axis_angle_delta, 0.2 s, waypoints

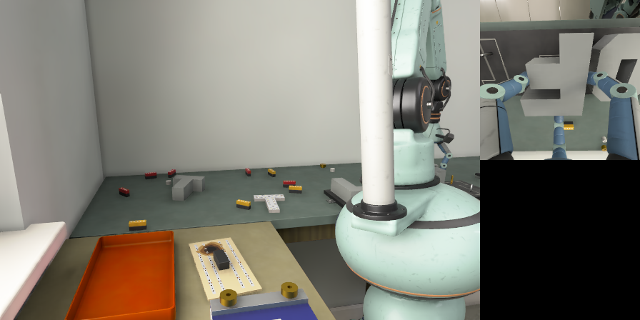R 18 -368 81, 0 0 -100, 90 44 0, 84, tips 0 -55 147, 44 23 146, -41 21 146. Base. Camera -327 775 381, 70 -67 -25, -70 -72 0

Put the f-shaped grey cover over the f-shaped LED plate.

position: 0.0 0.0 -0.9; gripper: 6.9; thumb: 0.1 1.9 -0.1; index: -1.9 -1.7 -0.5; middle: 0.9 -0.8 -0.2
